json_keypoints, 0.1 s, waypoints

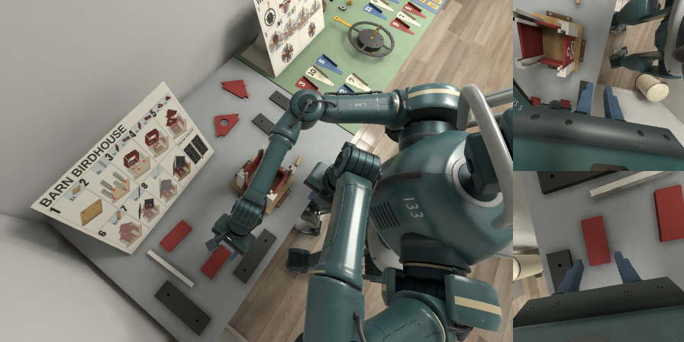R 472 196 40, 17 38 -91, 91 -42 -1, 57. L 269 40 233, 0 0 -100, -91 41 0, 20. Base. Camera 443 249 819, -1 -38 -92, -97 -21 10
{"right": {"points": [451.5, 150.1, 149.4, 437.1, 212.2, 40.7, 507.0, 179.9, 40.2]}, "left": {"points": [269.3, 39.8, 352.8, 250.9, 48.5, 232.9, 287.6, 31.8, 232.8]}, "base": [0.0, 0.0, 0.000]}

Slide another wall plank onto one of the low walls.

{"right": {"points": [453.4, 154.2, 130.1, 438.9, 216.5, 21.5, 508.8, 184.2, 21.0]}, "left": {"points": [270.0, 39.7, 353.1, 250.5, 48.1, 233.3, 287.7, 31.4, 233.0]}}
